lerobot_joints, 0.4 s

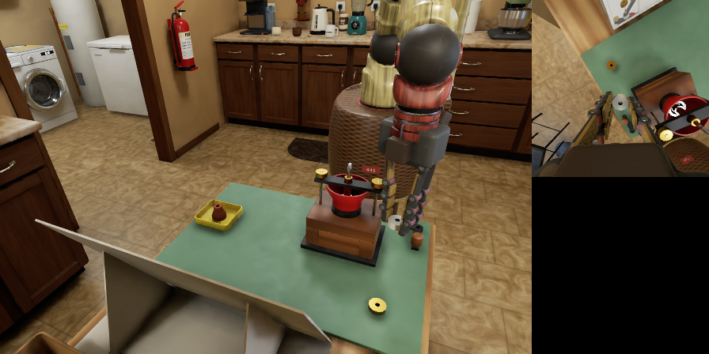R joints -8 31 23 67 0 58 35, 730 96 1015, 0 0 -100, -47 -88 -1, 30. Torso joints 254. Camera 1267 78 1399, -79 -35 -51, -38 93 -5
{"j1.pos": -7.6, "j2.pos": 31.5, "j3.pos": 22.6, "j4.pos": 66.9, "j5.pos": 0.3, "j6.pos": 58.4, "j7.pos": 35.4, "grip.pos": 22, "t1.pos": 254.4}

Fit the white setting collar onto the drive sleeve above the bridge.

{"j1.pos": -3.5, "j2.pos": 20.5, "j3.pos": 23.2, "j4.pos": 75.2, "j5.pos": 0.2, "j6.pos": 61.1, "j7.pos": 17.3, "grip.pos": 15, "t1.pos": 254.4}
